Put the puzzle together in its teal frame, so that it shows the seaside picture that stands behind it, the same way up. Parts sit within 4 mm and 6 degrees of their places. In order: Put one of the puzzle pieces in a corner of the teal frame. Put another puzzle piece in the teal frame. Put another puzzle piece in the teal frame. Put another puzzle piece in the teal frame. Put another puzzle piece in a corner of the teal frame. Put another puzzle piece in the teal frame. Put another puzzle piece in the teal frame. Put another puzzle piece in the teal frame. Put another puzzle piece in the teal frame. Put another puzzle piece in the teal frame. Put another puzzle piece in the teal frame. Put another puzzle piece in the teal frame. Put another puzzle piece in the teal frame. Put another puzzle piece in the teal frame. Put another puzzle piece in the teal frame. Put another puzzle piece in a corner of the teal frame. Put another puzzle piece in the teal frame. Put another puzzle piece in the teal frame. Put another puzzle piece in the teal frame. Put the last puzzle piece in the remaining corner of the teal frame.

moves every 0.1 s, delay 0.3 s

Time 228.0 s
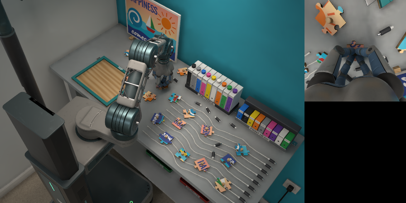C552 R518817530500600500550500586008t500487657i513500658m500514657r486500658e494714474

Rr514500492
hold
R500497500
R500491500
R497484501500501500500
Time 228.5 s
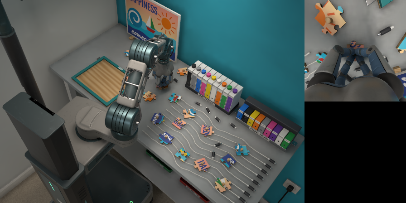C552 R518817530500600500550500586007t500488657i512500657m500513657r487500657e494714474

R490479503500505500500
R479479506500511500500
R465483509500518500500
R451489513500526500500
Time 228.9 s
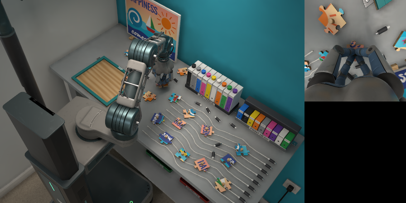C552 R517812531500600500552500586007t500488657i512500657m500513657r487500657e493712473

R439495516499532500500e474499506
R433499518499536500500
R431500517500537500500
R436500517500535500500
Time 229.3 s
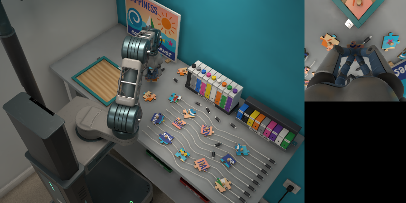C552 R500806535500600501575500566007t500488657i512500657m500513657r487500657e487707472

R444500514500531501500
R458502511500523501500
R473505507501515501500
R486508504501508500500
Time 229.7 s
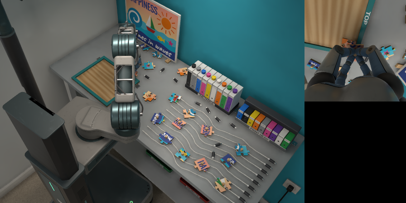C552 R473806543501600499598499522007t500488657i512500657m500513657r487500657e476708478

R494510501500504500500
R499509500
R501507500
R501505500
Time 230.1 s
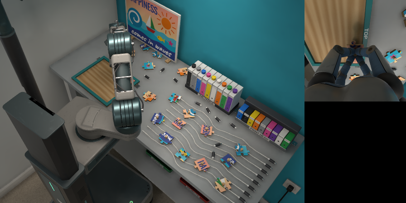C552 R462808546501600500600499502007t500488657i512500657m500513657r487500657e471710482

R500503500
Rt500508496
R500500500
hold
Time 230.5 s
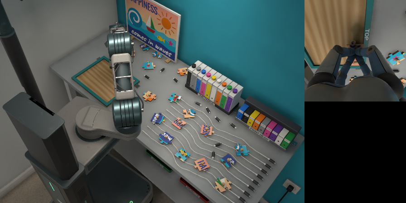C552 R462811546500600500600500501007t500488657i512500657m500513657r487500657e470711483

hold
R500501500
R500503500
R501505500500499500500
R501506500
R500506500
R499506501
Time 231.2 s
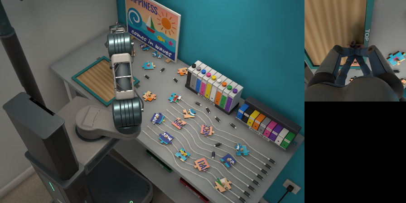C552 R462812546500600500600500501007t500488657i512500657m500513657r487500657e470711483

R500505500e499505500
R500503500
hold
hold
